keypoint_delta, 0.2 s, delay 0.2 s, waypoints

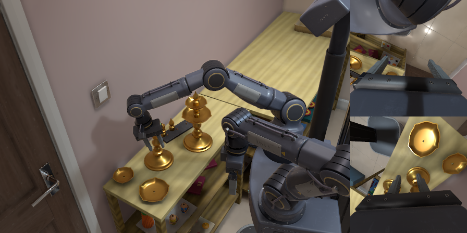R -152 1010 1073, 24 97 2, -97 24 -8, 42. L 127 869 763, 0 100 0, -25 0 -97, 110. Base. Camera 1970, -5 62 78, 100 7 0

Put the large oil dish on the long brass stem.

R499530454499490559517499510 L500500500 B500500500
